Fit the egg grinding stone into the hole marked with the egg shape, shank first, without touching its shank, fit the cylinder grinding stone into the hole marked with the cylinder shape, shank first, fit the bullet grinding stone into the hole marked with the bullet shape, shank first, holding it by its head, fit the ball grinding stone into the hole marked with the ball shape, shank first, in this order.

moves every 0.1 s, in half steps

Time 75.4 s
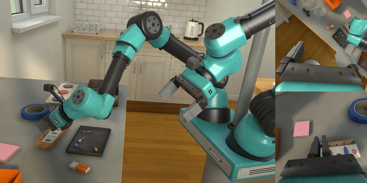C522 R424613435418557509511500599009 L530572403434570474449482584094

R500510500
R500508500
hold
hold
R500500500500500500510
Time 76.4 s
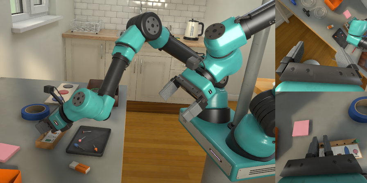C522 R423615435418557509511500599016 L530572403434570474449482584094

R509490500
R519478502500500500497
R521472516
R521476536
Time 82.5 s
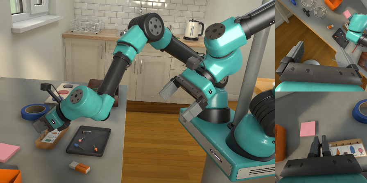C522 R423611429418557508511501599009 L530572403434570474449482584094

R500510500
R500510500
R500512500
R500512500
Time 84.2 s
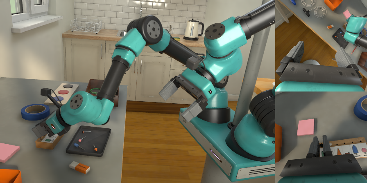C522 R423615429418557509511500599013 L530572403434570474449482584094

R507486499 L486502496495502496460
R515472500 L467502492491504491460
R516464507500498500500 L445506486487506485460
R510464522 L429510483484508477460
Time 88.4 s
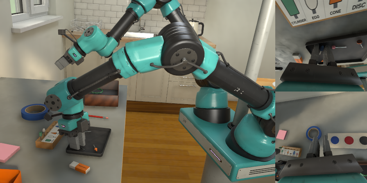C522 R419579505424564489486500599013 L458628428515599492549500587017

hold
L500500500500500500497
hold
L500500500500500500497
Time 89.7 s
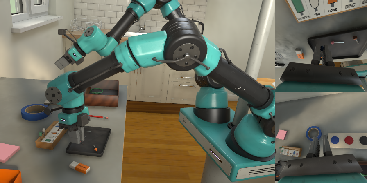C522 R419579505424564489486500599013 L458621428512599490548503588009

L491472511487494518500
L485478515482492525500
L482480516482490529500
L482482516482490529500
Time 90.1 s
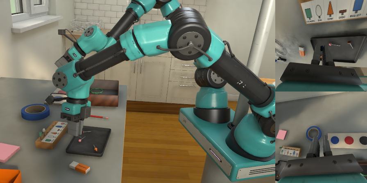C522 R419579505424564489486500599013 L454617431494597478540522589009

L482480516484490530500
L481482518486488531500
L481482518488488532500
L480482520490490533500
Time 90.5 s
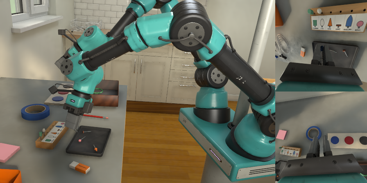C522 R419579505424564489486500599013 L450613435474591467525539589009

L479484517493492534500
L479486517497492536500
L478486519501494536500
L478488521503494537500
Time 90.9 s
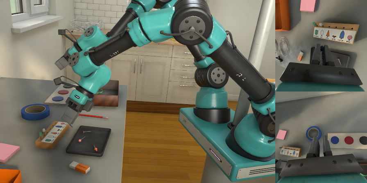C522 R419579505424564489486500599013 L445610439453581465509544589009

L478492519506496536500
L480494520509500535500
L479494517513502534500
L478496519516504533500
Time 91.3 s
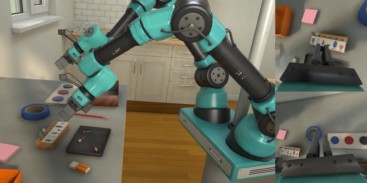C522 R419579505424564489486500599013 L441608442435570469499539592009

L479498517516506533500
L482500516517508532500
L482500516517508530500
L482500516520510529500
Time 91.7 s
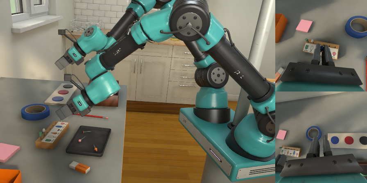C522 R419579505424564489486500599013 L436608447417554483496524597009

L482500516520512529500
L483500514521514527500
L483500514520514524500
L484500510518512523500
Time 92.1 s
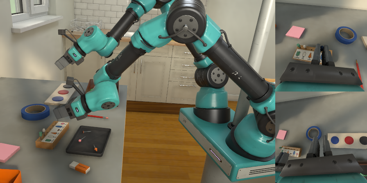C522 R419579505424564489486500599013 L432608450408539500504509600009

L486502511517512521500
L489506510514510517500
L490512507508506510500
L489518504504504506500
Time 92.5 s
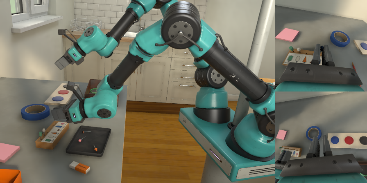C522 R419579505424564489486500599013 L430610452405529509510501600009

L490518502
L492518499
L495514498
L498506499
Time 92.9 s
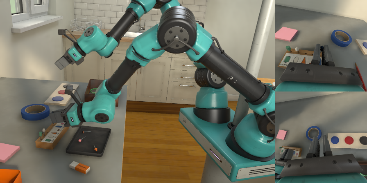C522 R419579505424564489486500599013 L429613452404528510510501599009

hold
hold
hold
L499506502499500502500
L497512501498500504500
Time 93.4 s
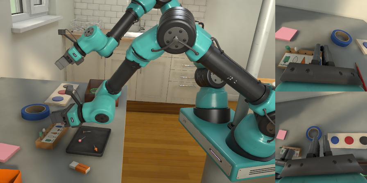C522 R419579505424564489486500599013 L429614452404527510510501599009

L497512501
L499510502
L500512500
L500512500
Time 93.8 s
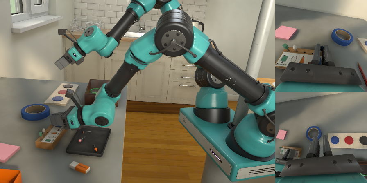C522 R419579505424564489486500599013 L428617452404526509510502599009

L500510500500500496500
L500506500500500491500
L500502500498500484500
L503502499497500477500
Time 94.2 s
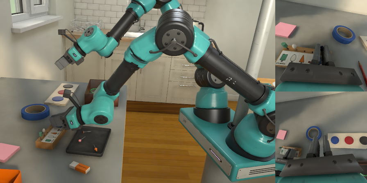C522 R419579505424564489486500599013 L428618452407535509510502599010

L503502499497500472500
L503504499498500471500
L502502501499500473500
L503504499497500477500
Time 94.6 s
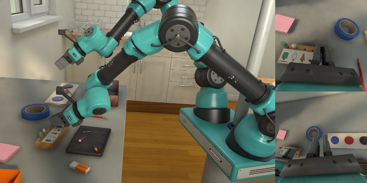C522 R419579505424564489486500599013 L429619452416553508510501599010

L503502499498500479500
L503504499498500484500
L501500503499500487500
L501502503499500487500
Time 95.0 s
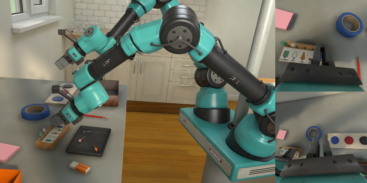C522 R419579505424564489486500599013 L429619452423563507510501600010

L500502500499500488500
L501500498499502488500
L499500497499502488500
L499500497499500487500
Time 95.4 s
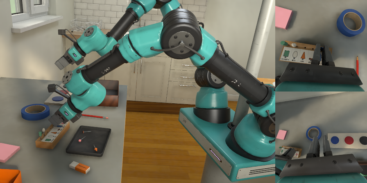C522 R419579505424564489486500599013 L429619452428569506510502599009

L500502500500500485500
L501502498499500487500
L503502499500500491500
hold
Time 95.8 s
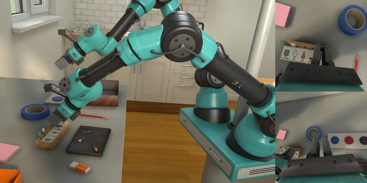C522 R419579505424564489486500599013 L429619452434575506510501599010

L503502499499502497500
L500502500
L500502500500500500500
hold
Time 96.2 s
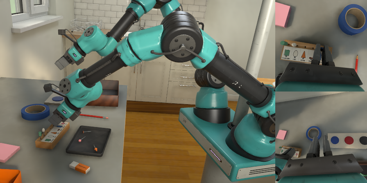C522 R419579505424564489486500599013 L429619452435575506511501599009

L500502500
hold
L500502500500500500507
hold
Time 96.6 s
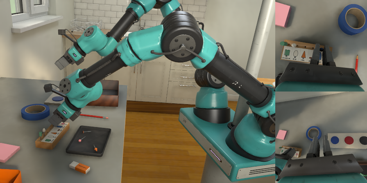C522 R419579505424564489486500599013 L429619452435575506511501599016

hold
hold
hold
hold
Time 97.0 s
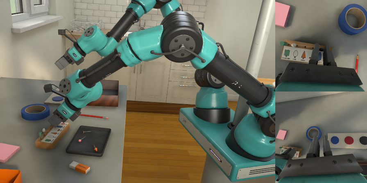C522 R419579505424564489486500599013 L429619452435575506511501599016

L509488500
L519478497501498498507
L524478495504494495500
L522484495509490491500
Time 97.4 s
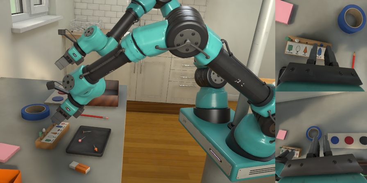C522 R419579505424564489486500599013 L433616452436577506508499600023

L521490492515482485500
L521492488519478482500
L521496488518476480500
L521496488519474478500
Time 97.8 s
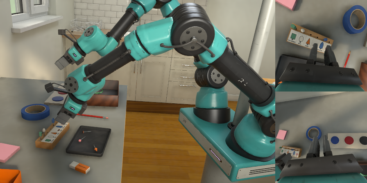C522 R419579505424564489486500599013 L438614449447584506490486598023

L521494488518472480500
L521494487518472480500
L522496490516472479500
L521500488513472480500
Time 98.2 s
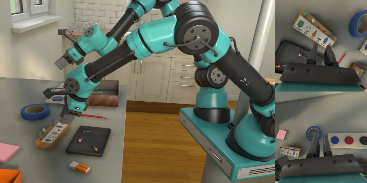C522 R419579505424564489486500599013 L443613447459591507466477591023

L521500488513472480500
L521500488512472479500
L521500488512470479500
L520504489510470478500
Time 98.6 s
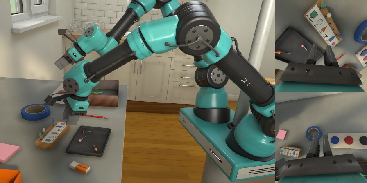C522 R419579505424564489486500599013 L447613444472596508443476579023

L521504488508470477500
L522504490507470479500
L521506488507470479500
L521508488505470478500
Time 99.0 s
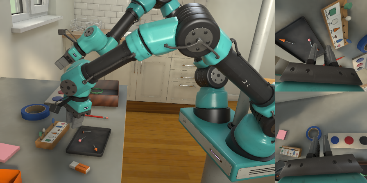C522 R419579505424564489486500599013 L452614441486599508423484562023

L521508488505468478500
L520508489503470479500
L518508489502472481500
L518508490501474483500
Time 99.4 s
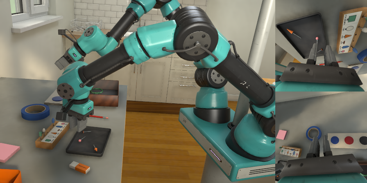C522 R419579505424564489486500599013 L456616439498600509410495543023

L512514492501480487500
L508522497500488491500
L503526497500494496500
L501524498
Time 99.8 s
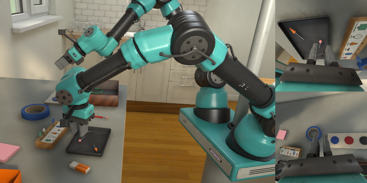C522 R419579505424564489486500599013 L458621438503600509406500535023

L500514500
hold
L500500500
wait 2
L501506498501500498497
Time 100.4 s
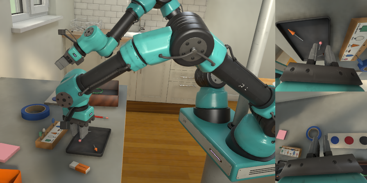C522 R419579505424564489486500599013 L458622438503600509406500535023

L503514497
L503518497499500497497
L501518498
L500518500
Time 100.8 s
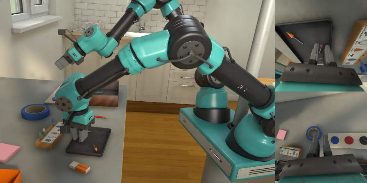C522 R419579505424564489486500599013 L458626437505600509406501535018

L500516500
L500512500
L500508500
L500504500500500500497
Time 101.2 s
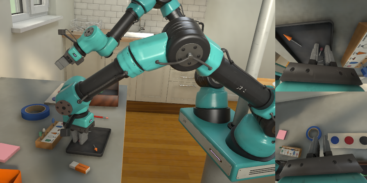C522 R419579505424564489486500599013 L458628437505600509406501535018

hold
L500500500500500500497
L500500500
L500500500500500500497
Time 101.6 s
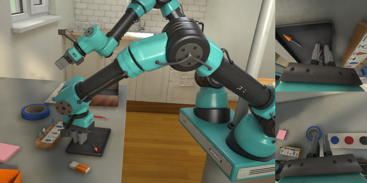C522 R419579505424564489486500599013 L458628437505600509406501535010

hold
L500500500500500500497
hold
hold
hold
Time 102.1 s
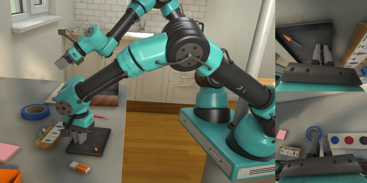C522 R419579505424564489486500599013 L458628437505600509406501535009

L500484500
L500466500
L497460503498504505500
L493466506495508511500
